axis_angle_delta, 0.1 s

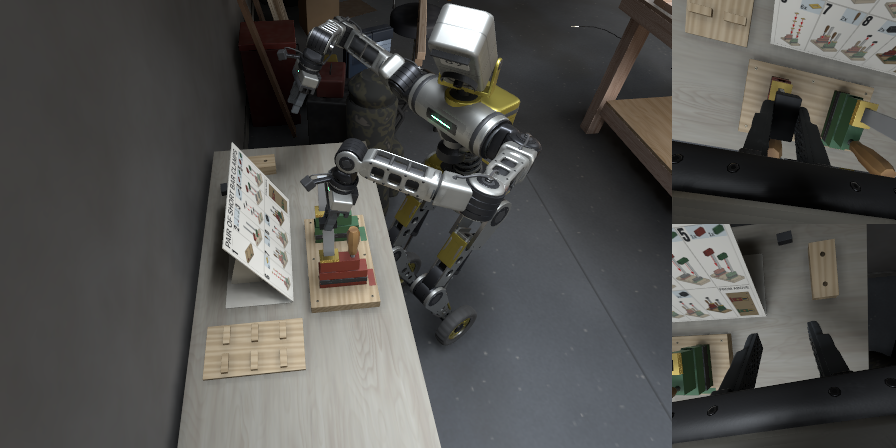R 385 -358 330, 40 -14 -91, -34 -94 0, 49. L 551 78 283, 23 -12 -97, -48 -88 0, 23. Base. Camera 964 720 1102, -38 -56 -74, -82 57 -1

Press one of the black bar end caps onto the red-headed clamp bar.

right position: 0.0 0.0 0.0
left position: 0.1 0.1 0.1; rotation: 0.57 0.82 0.00 0.5; gripper: 3.5
base: 0.0 0.0 0.0
